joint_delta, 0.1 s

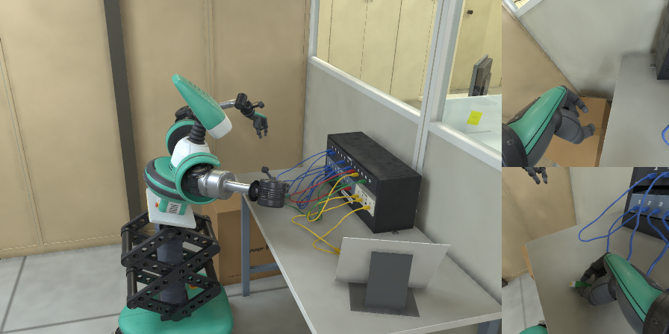R joints 118 49 -120 122 -81 15 -143, 433 27 777, -37 53 -77, 80 60 2, 0, tips 13 37 124, 17 59 125, 6 44 66, -10 41 58, -21 40 53. L joints 107 88 -63 129 -109 92 -99, 490 345 962, 14 -17 -98, -76 -65 0, 14, tips 15 -27 124, 15 -68 126, 6 -43 74, -10 -40 66, -21 -39 59. Torso joints 117. Base. Camera -116 -1782 1776, 23 88 -41, 97 -25 0

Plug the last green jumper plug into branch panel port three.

R559515477541392496663500t504523491i502477490m500500498r500500499l500500499 L499500499500500499500501t500500500i500500500m500500500r500500500l500500500 B500500500
